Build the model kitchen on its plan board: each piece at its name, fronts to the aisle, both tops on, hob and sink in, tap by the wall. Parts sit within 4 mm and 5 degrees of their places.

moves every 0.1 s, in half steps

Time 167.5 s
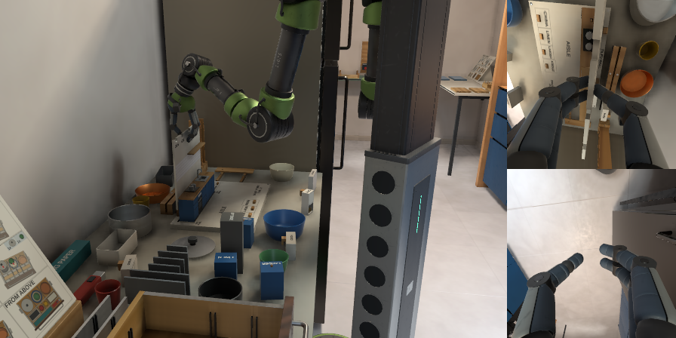C519 R644625710500600500402500518023t500479646i512520647m488520647e603573631 L444597611510599499402510516000t500509644i512493647m488492646e512570552

L501546496
L501542496502500502500
L501536496
L501528496
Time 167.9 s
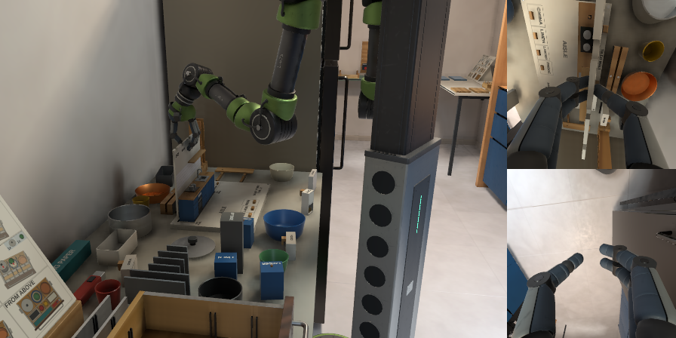C519 R644625710500600500402500518023t500479646i512520647m488520647e603573631 L444604611510600500402510516000t500509644i512493647m488492646e514571549

L500518498502500500500
L501512496
L501508496
hold
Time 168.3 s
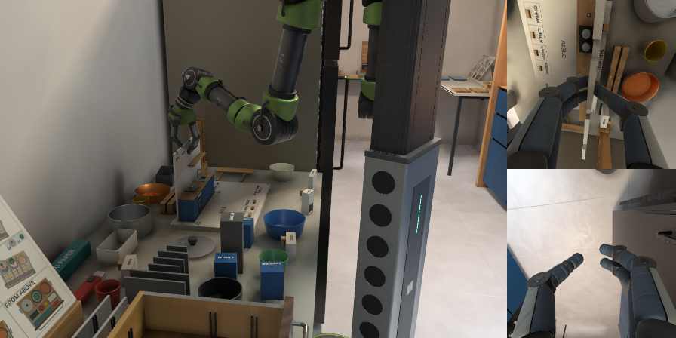C519 R644625710500600500402500518023t500479646i512520647m488520647e603573631 L444606611510600500402510516000t500509644i512493647m488492646e514571549

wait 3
L501498496
L501498494
hold
L501498494498500500500
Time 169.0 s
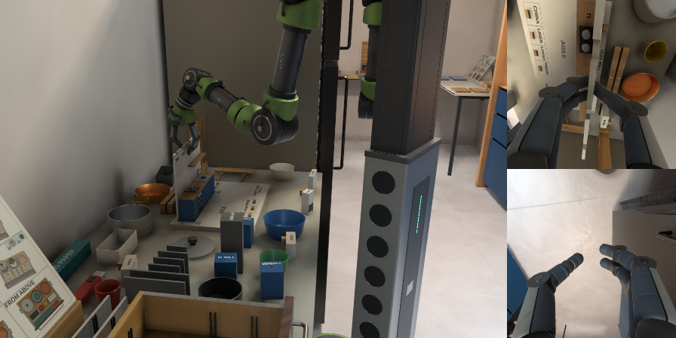C519 R644625710500600500402500518023t500479646i512520647m488520647e603573631 L444607611510600500402510516000t500509644i512493647m488492646e515572548

L501500496
L500502500t500479489i500521488m500520490
L502506502498500500500
L501508504
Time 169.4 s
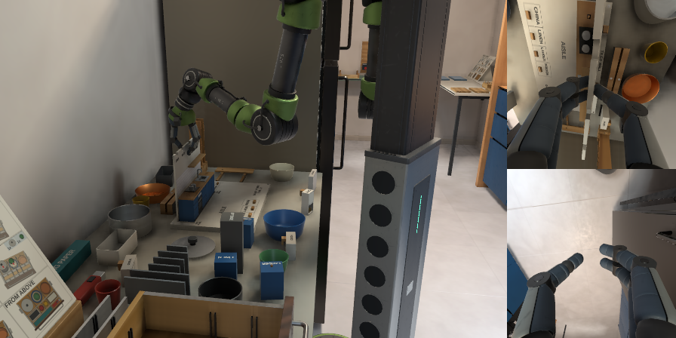C519 R644625710500600500402500518023t500479646i512520647m488520647e603573631 L444607611510599499402510516000t500509644i512493646m488493646e514571549

L502510502
L502510500
L502510498
L500510498
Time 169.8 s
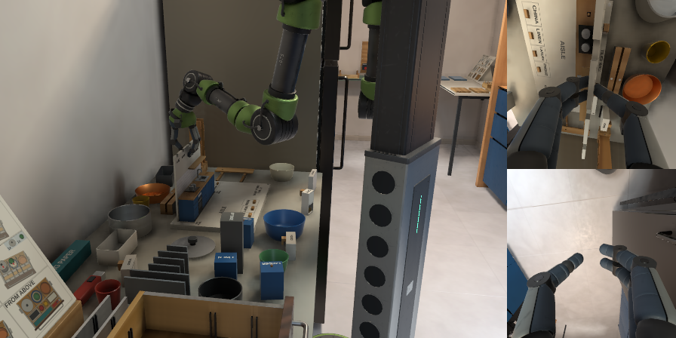C519 R644625710500600500402500518023t500479646i512520647m488520647e603573631 L444609612510599499402510515000t500509644i512493646m488493646e514571549

L500506498
hold
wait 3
L500500498t500489495i500511495m500510495
Lt500501500i500501500m500501500
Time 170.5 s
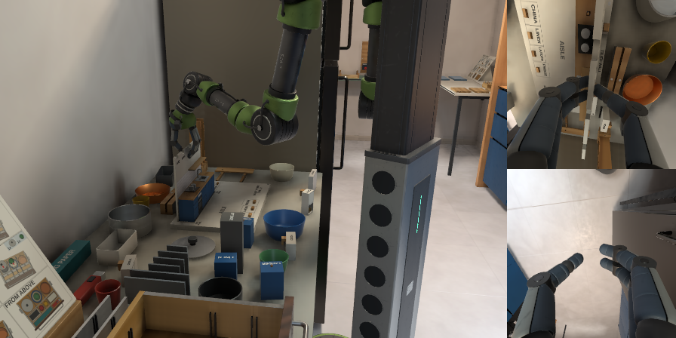C519 R644625710500600500402500518023t500479646i512520647m488520647e603573631 L444610612510599499402510515000t500510644i512492647m488492646e514571549

Lt500502500i500499500m500499500
Lt500502500i500497500m500497500
Lt500503500i500496500m500496500
Lt500508501i500490500m500490500
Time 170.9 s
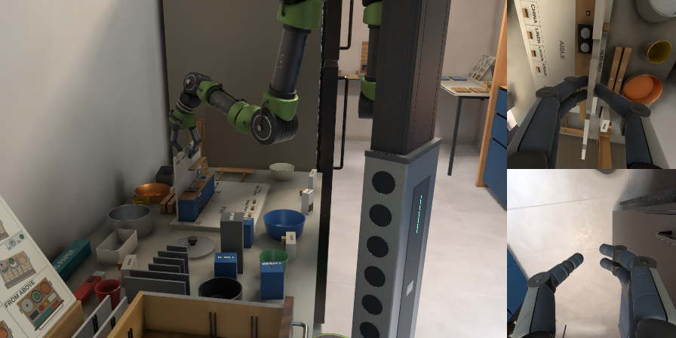C519 R644625710500600500402500518023t500479646i512520647m488520647e603573631 L444610612510599499402510515007t500513644i512489647m488489647e514571549

L501500496t500509501i500490500m500490500
Lt500506501m500493500
hold
hold
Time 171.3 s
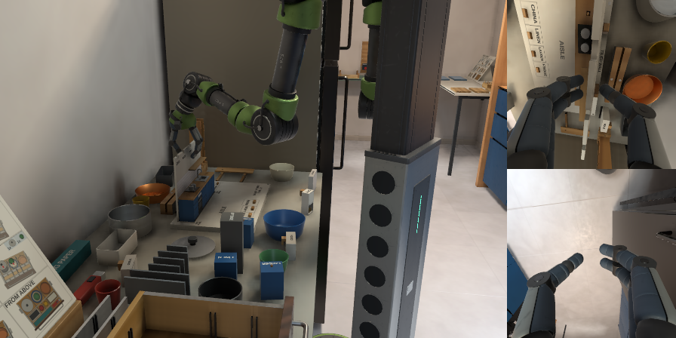C519 R644625710500600500402500518023t500479646i512520647m488520647e603573631 L444610612510599499402510515023t500521646i512480647m488481647e515571549

R509498489500504500500 L500488498
R527498475500512500500 L500468498
R552498458500520500500 L500444498
R574498443500526500500 L502428498
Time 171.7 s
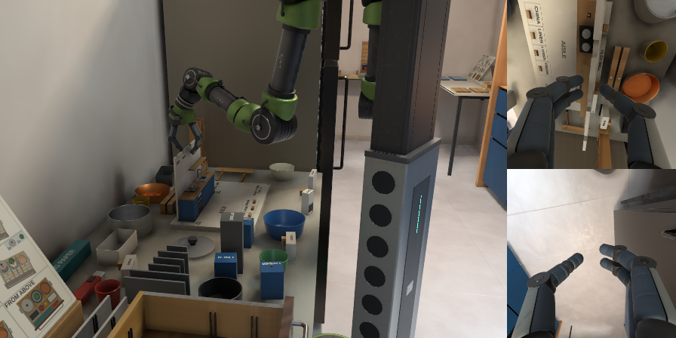C519 R649625707500600500403500524023t500479646i512520647m488520647e603573630 L444605612510599499402510515023t500521646i512480647m488481647e514571549

R578498440500528500500 L502424496
R569498447500524500500 L502432496
R550498460500518500500 L501448496
hold
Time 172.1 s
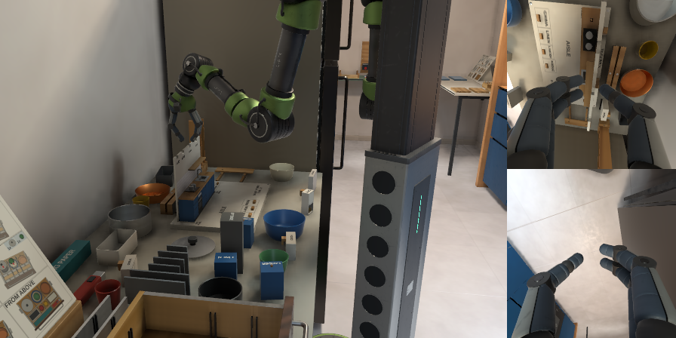C519 R659625699500600500407500536023t500479646i512520647m488520647e604573629 L444595611510599499402510516023t500521646i512480647m488481647e512570551

hold
hold
hold
hold
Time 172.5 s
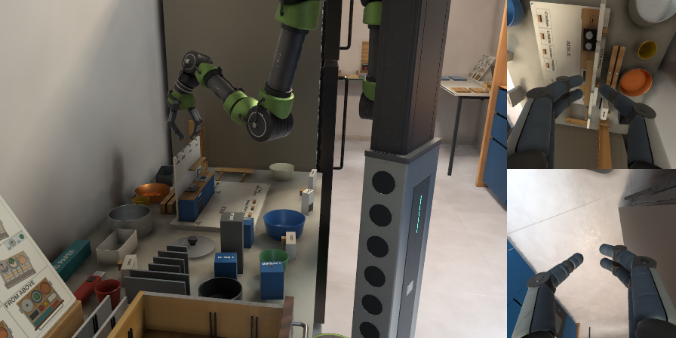C519 R660625698500600500407500537023t500479646i512520647m488520647e604573628 L444594612510599499402510515023t500521646i512480647m488481647e511570552

B500501501
B497508508
B491520522
L497498492500500500500 B484534537
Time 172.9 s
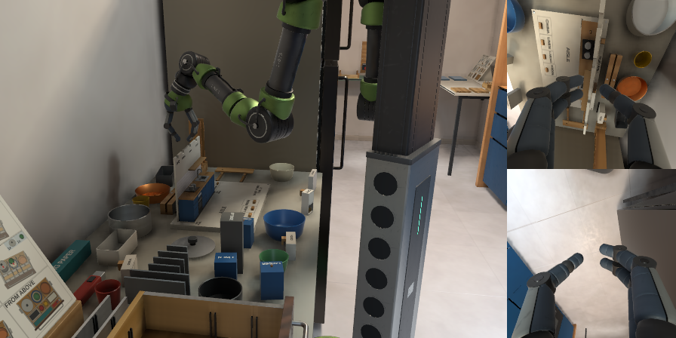C519 R653626698500600499406500533023t500479646i512520647m488520647e601573625 L441594602510599498401510511023t500521646i512480647m488481647e510570546

R496490483502500498500 B479545549
B477551554
B477550554
L504498501 B480544548
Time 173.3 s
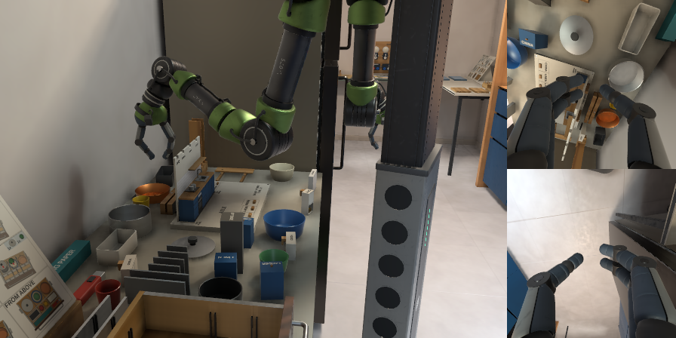C519 R625623681501600501402501518023t500479646i512520647m488520647e586574605 L431594552511599501401511495023t500521646i512480647m488481647e509570513

B485533537
B491519522
hold
hold
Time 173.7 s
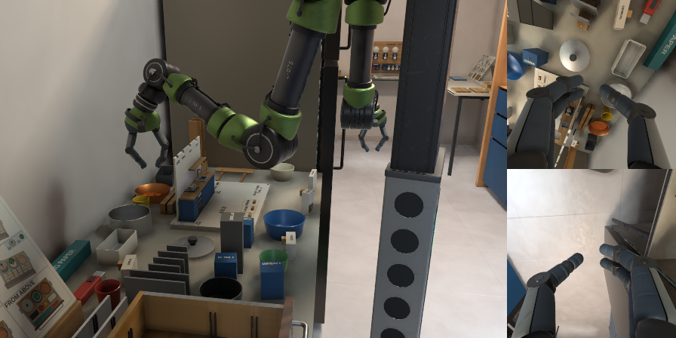C519 R617624677500600500401500512023t500479646i512520647m488520647e581573596 L431594538510599501401510490023t500521646i512480647m488481647e510570498

hold
hold
hold
hold
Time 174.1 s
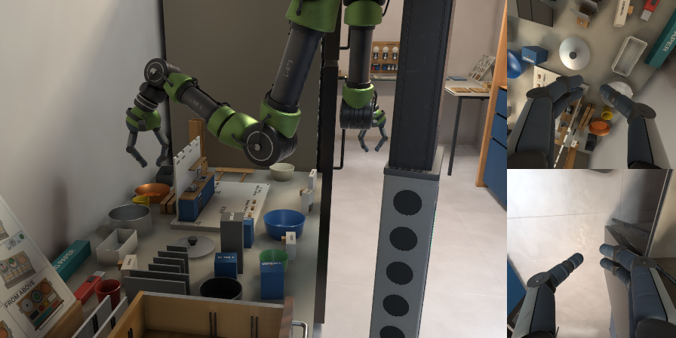C519 R617625678500600500401500512023t500479646i512520647m488520647e581573596 L430594539510599501401510490023t500521646i512480647m488481647e510570499

hold
hold
hold
hold
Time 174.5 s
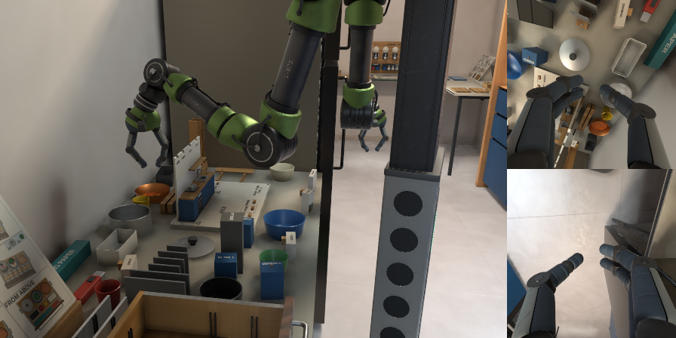C519 R617625678500600500401500513023t500479646i512520647m488520647e581573596 L430594539510599501401510490023t500521646i512480647m488481647e510570499

hold
hold
hold
L495520477500500502500t500502500i500498500m500498500
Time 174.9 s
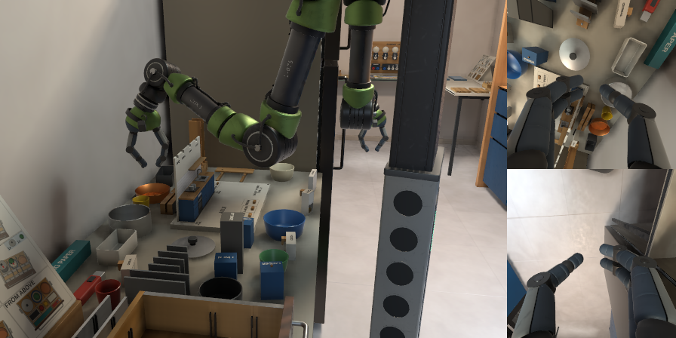C519 R617625678500600500401500513023t500479646i512520647m488520647e581573596 L430594539510599501401510490023t500521646i512480647m488481647e510570499

L489540458t500511500i500490500m500489500
L484564439499502504500t500516500i500484500m500484500
L481574429501502506500
L480584421501502506500
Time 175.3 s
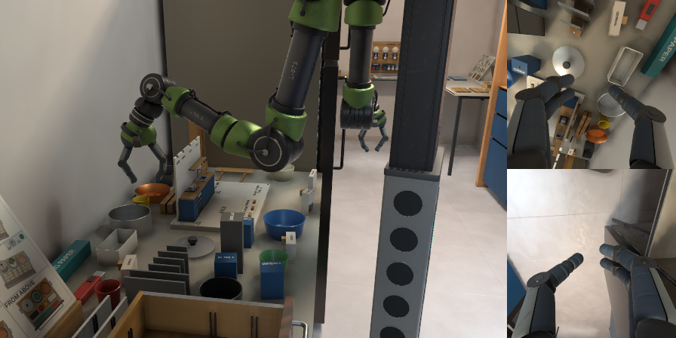C519 R617625678500600500401500513023t500479646i512520647m488520647e581573596 L428604530508600501401508491052t500535646i512466647m488466647e514571495

L478584419501502508500
L479586417i500499500
L479588417499502508500
L477588416
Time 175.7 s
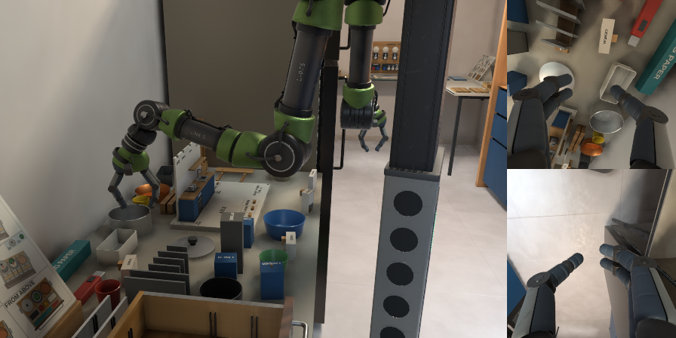C519 R617625678500600500401500513023t500479646i512520647m488520647e581573596 L424618518505600501400505492055t500537646i512464647m488464647e519573490

L479588417499502508500
L478584421
L481582427499500506500
L484574437499500506500
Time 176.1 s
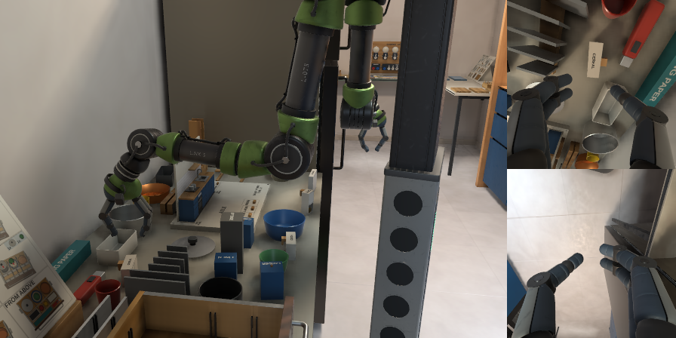C519 R617625678500600500401500513023t500479646i512520647m488520647e581573596 L420631506502600500400502492055t500537646i512464647m488464647e521573488

L488566450
L494552467
L498540482
L499528490
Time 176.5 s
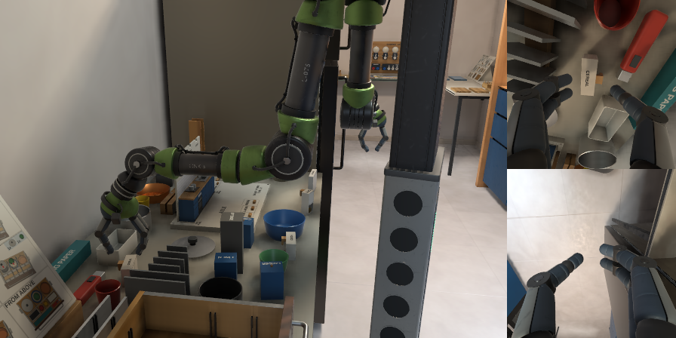C519 R617625678500600500401500513023t500479646i512520647m488520647e581573596 L419640501501600500400501492055t500537646i512464647m488464647e521573487

L501518496
hold
L500504498
hold
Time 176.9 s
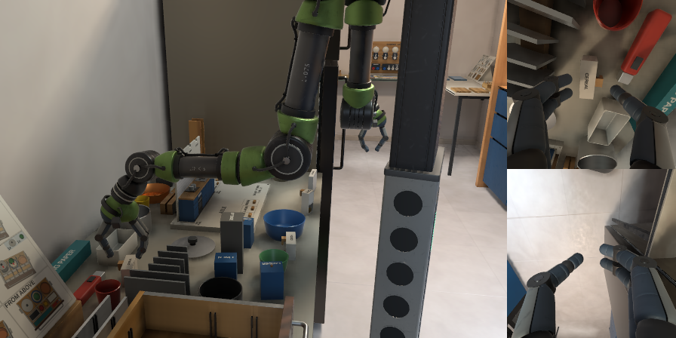C519 R617625678500600500401500513023t500479646i512520647m488520647e581573596 L419641500501600500400501492055t500537646i512464647m488464647e520573487

hold
hold
L502522500
L502542502500500502500
L502554502
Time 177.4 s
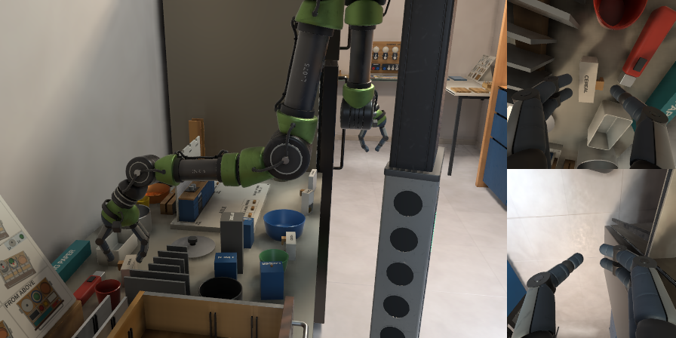C519 R617625678500600500401500513023t500479646i512520647m488520647e581573596 L419645501500600500400500492055t500537646i512464647m488464647e520573487

L502550502
L502534500
hold
hold
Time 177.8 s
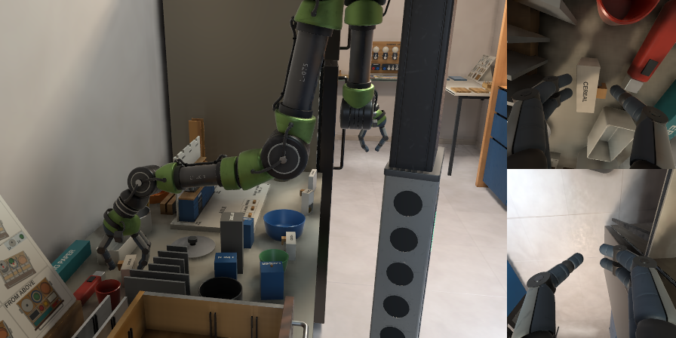C519 R617625678500600500401500513023t500479646i512520647m488520647e581573596 L419651501500600500400500492055t500537646i512464647m488464647e519573487

Lt500496500i500504500m500504500
Lt500495500i500505500m500505500
Lt500495500i500505500m500505500
Lt500495500i500505500m500505500
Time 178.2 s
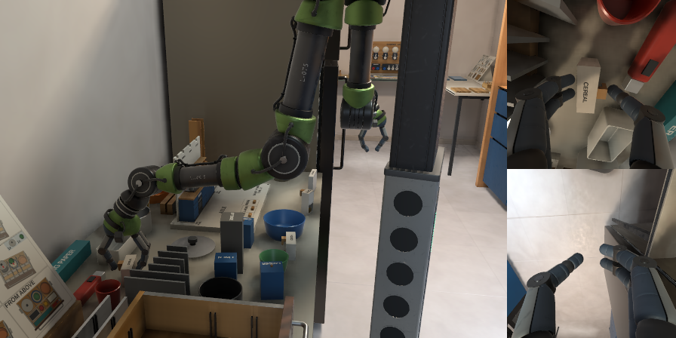C519 R617625678500600500401500513023t500479646i512520647m488520647e581573596 L419651501500600500400500492046t500532646i512468647m488469647e519573487

Lt500495500i500506500m500505500
Lt500495500i500506500m500505500
Lt500495500i500506500m500505500
Lt500499500i500506500m500505500
Lt500497499i500503499m500502499
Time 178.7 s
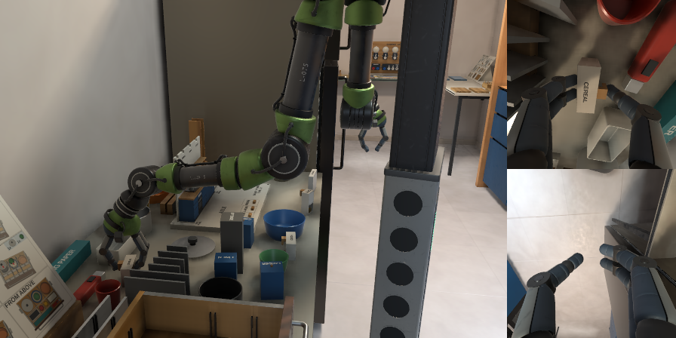C519 R617625678500600500401500513023t500479646i512520647m488520647e581573596 L419651501500600500400500492037t500528646i512474647m488474647e519573487

Lt500490497i500507498m500507498
Lt500482494i500511496m500511496
Lt500481494i500513496m500513497
L500498498i500514495m500513496
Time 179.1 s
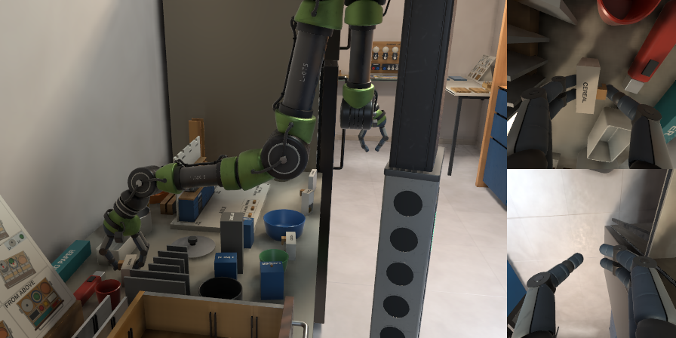C519 R617625678500600500401500513023t500479646i512520647m488520647e581573596 L419651501500600500400500492034t500526645i512474647m488474646e519573487

L500488498i500514496
L500478498m500514496
L502470498
L502470498
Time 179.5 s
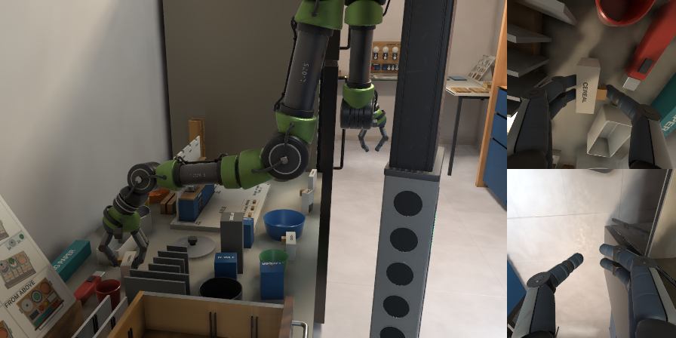C519 R617625678500600500401500513023t500479646i512520647m488520647e581573596 L419648501500600500400500492034t500526645i512475647m488474646e519573487

L502476498
L500484498
hold
hold
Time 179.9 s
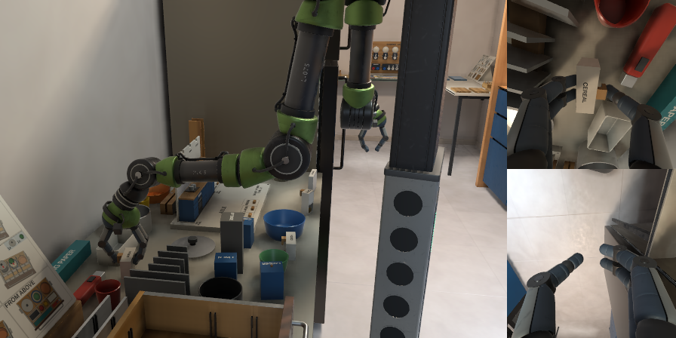C519 R617625678500600500401500513023t500479646i512520647m488520647e581573596 L419646501500600500400500492034t500526645i512475647m488474646e520573487

hold
hold
L504472501
L509444507
L530422532502502500500
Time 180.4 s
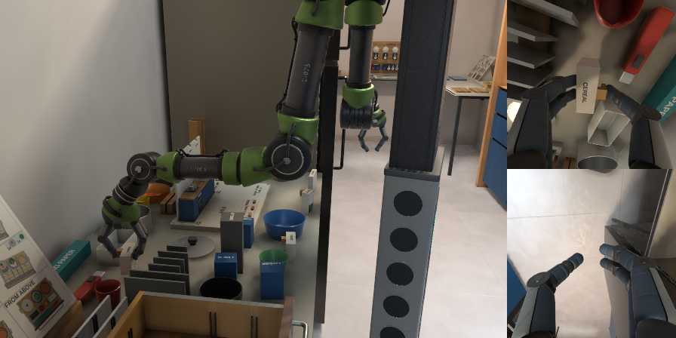C519 R617625678500600500401500513023t500479646i512520647m488520647e581573596 L419641502499600500400499492034t500526645i512475647m488474646e521573487

L555418562504504499500
L575424590504506499500
L589432606504508499500
L592438617504508499500
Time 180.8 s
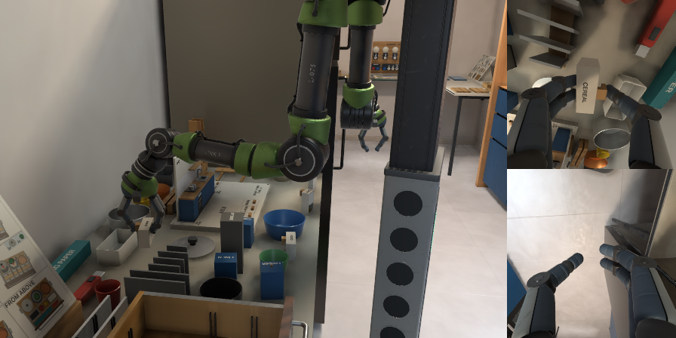C519 R617625678500600500401500513023t500479646i512520647m488520647e581573596 L430629516500600502400500496034t500526645i512475647m488474646e528574486

L591440623506508499500
L588442626506508499500
L584442630506508499500
L577442633506508497500
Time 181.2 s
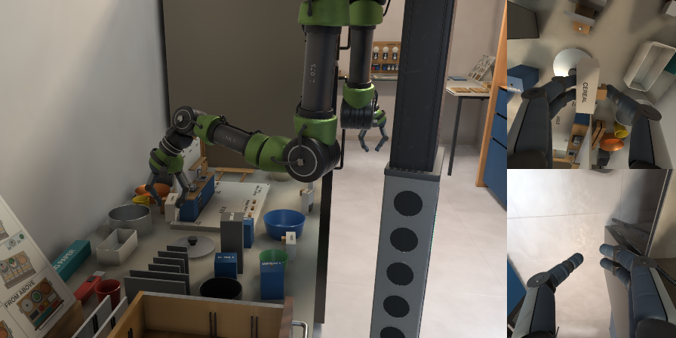C519 R617625678500600500401500513023t500479646i512520647m488520647e581573596 L444620536500600504400500500034t500526645i512475647m488474646e533574485

L571442636506508497500
L562440641506508497500
L554440644506508499500
L543440647506510499500
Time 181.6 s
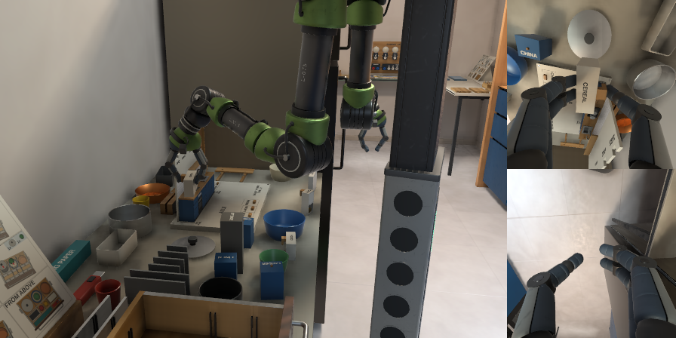C519 R617625678500600500401500512023t500479646i512520647m488520647e581573596 L453611558501600507400501504034t500526645i512475647m488474646e528574490

L533440650506510499500
L519440652506508499500
L504440652508508499500
L490442652508508499500
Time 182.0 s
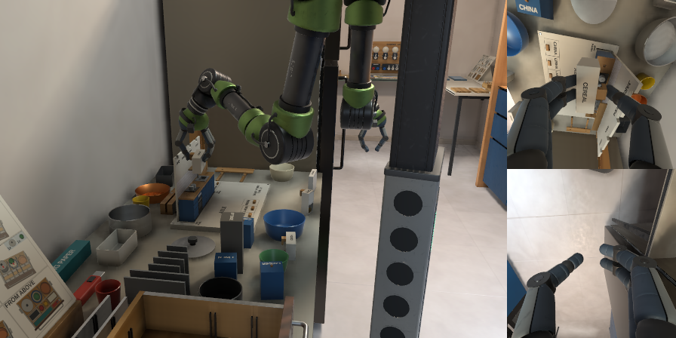C519 R617625678500600500401500512023t500479646i512520647m488520647e581573596 L456602583502599510400501509034t500526645i512475647m488474646e520571504

L482442651506508499500
L478442650506508499500
L477446646506508499500
L478474626506506501500
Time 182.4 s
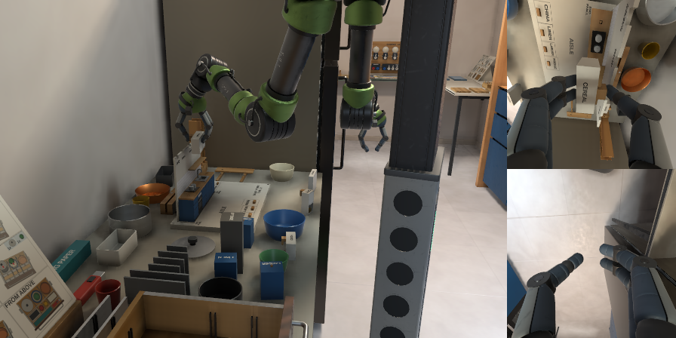C519 R617625678500600500401500513023t500479646i512520647m488520647e581573596 L452594607503599513401501514034t500526645i512475647m488474646e511563523

L479504598506506501500
L481530556
L483538520
L488532500
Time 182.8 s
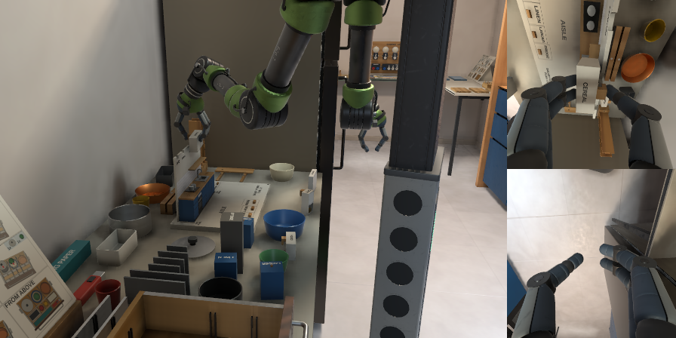C519 R617625678500600500401500513023t500479646i512520647m488520647e581573596 L449597617503599514401501516034t500526645i512475647m488474646e507557532

L493520493
hold
hold
hold
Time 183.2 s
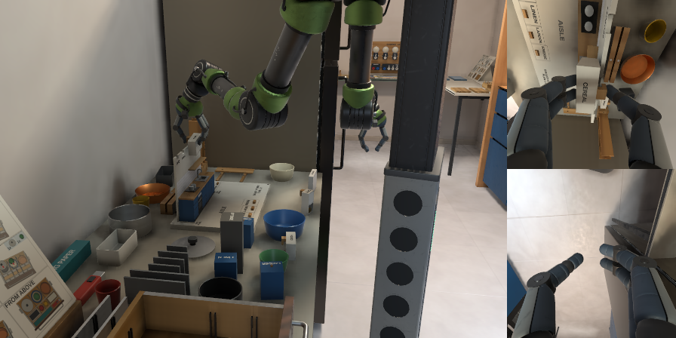C519 R617625678500600500401500513023t500479646i512520647m488520647e581573596 L448599617503599515401501516034t500526645i512475647m488474646e506557531

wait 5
L501498496
hold
hold
L499498496
